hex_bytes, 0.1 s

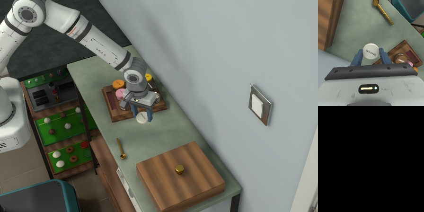R -102 1071 1088, 4 100 6, -90 1 44, 49. Base. Camera 1186, -3 68 73, 100 4 0

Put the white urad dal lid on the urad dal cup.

6ED84B8188047E1809A96800800800
